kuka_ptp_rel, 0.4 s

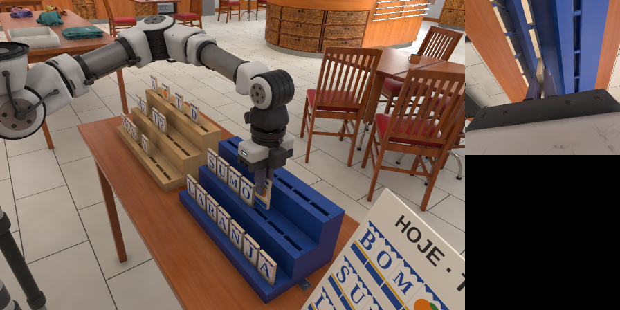R joints -16 104 94 103 78 83 4, 648 -296 168, 0 -1 -100, 100 0 0, 7. Torso joints 661. Base. Camera 269 -709 592, 49 69 -52, 82 -57 2

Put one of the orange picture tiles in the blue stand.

PTP_REL {A1 0.74, A2 -2.28, A3 3.29, A4 0.23, A5 3.06, A6 -2.27, A7 -0.68}
GRIP(0.3)
